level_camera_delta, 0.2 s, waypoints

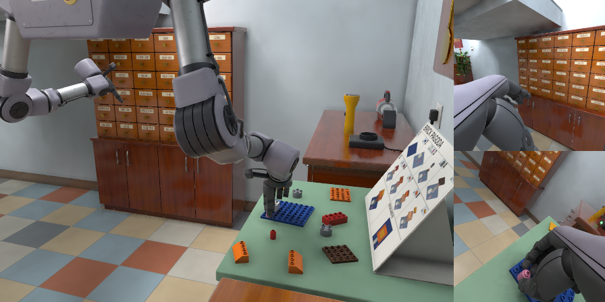R 118 466 969, -3 100 4, 6 -4 100, 14, tips 15 33 124, 22 63 126, 5 61 125, -12 43 56, -28 40 50. L -457 202 1510, 38 75 54, 53 30 -79, 96, tips 15 12 123, 26 -105 124, 5 -106 125, -16 -106 122, -40 -102 103. Base. Camera 496, 0 29 96, 100 1 0

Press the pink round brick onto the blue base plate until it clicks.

R511480492500499499513t500494500i500505499m500507500r500497506l501498506 L500500500 B500500500
